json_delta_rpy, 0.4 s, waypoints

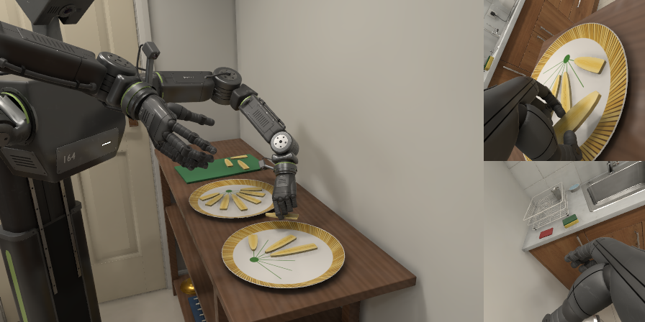R 533 -126 1206, 73 53 -43, 47 -85 -25, 81, tips 13 -10 103, 18 89 104, 3 90 105, -11 90 102, -24 88 86. L 524 269 866, 20 2 -98, -11 99 0, 11, tips 14 -22 91, 15 -54 92, 5 -37 54, -8 -35 48, -18 -34 44. Base. Camera 851 -660 1379, -41 85 -33, 90 43 -3

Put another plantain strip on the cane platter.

{"right": {"position": {"x": 0.0, "y": -0.9, "z": -0.7}, "rotation": {"roll": 0.1, "pitch": 0.0, "yaw": 0.0}}, "left": {"position": {"x": 58.9, "y": -137.8, "z": -0.4}, "rotation": {"roll": 0.1, "pitch": -0.4, "yaw": -8.3}, "grip": 0.00, "thumb": {"thumb_x": -0.2, "thumb_y": -1.3, "thumb_z": -1.1}, "index": {"index_x": 0.9, "index_y": 4.6, "index_z": -1.5}, "middle": {"middle_x": 0.0, "middle_y": -0.1, "middle_z": 0.0}, "ring": {"ring_x": 0.0, "ring_y": -0.1, "ring_z": -0.2}, "little": {"little_x": 0.3, "little_y": 0.0, "little_z": 0.0}}, "base": {"forward": 0.0, "left": -0.1, "turn_left": 0.0}}
